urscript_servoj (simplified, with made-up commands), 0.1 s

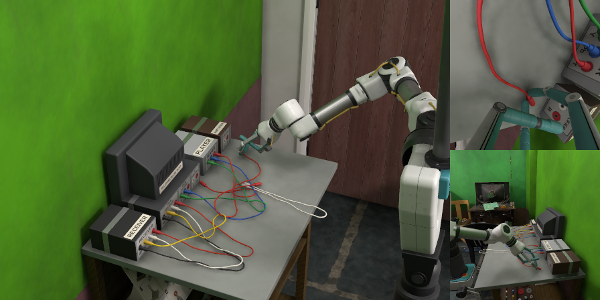R joints 93 67 -118 103 39 -43 76, 711 -439 10, 60 -11 -79, 78 -14 61, 40, tips 0 53 154, 12 7 200, -11 6 199. Torso joints 292. Base. Camera -83 1517 1454, 34 -76 -56, -92 -40 -1
servoj([1.6237, 1.1630, -2.0598, 1.7916, 0.6847, -0.7475, 1.3241])
rq_move(196)
set_thumb([0.000, 0.053, 0.154])
set_index([0.012, 0.007, 0.200])
set_middle([-0.011, 0.006, 0.199])
set_torso([0.292])
set_base([0.000, 0.000, 0.0000])

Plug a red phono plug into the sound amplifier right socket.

servoj([1.6159, 1.1075, -2.0557, 1.8021, 0.6303, -0.9018, 1.5523])
set_index([0.011, 0.006, 0.200])
set_middle([-0.011, 0.007, 0.200])
set_base([0.000, 0.000, 0.0002])
